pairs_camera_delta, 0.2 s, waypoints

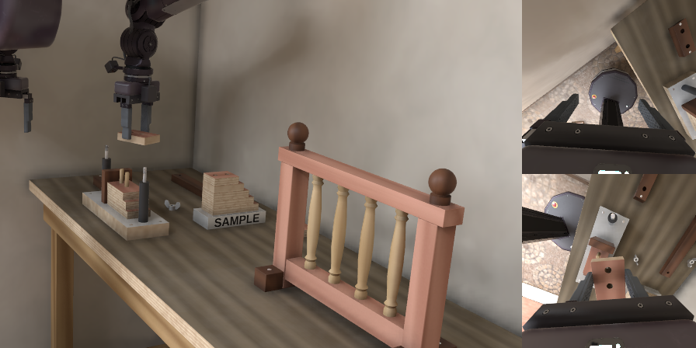R -293 -98 1696, -7 97 24, 50 -17 85, 55. L -636 -121 1792, -7 97 24, 99 9 -10, 110. Base. Camera 540, 7 -97 -24

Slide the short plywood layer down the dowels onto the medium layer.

R: position x=+19 y=+23 z=-3 rotation rx=-1.1 ry=+20.9 rz=+5.0 grip=-10 | L: position x=+1 y=+0 z=+0 | base forward=+0 left=+0 turn_left=+0.0
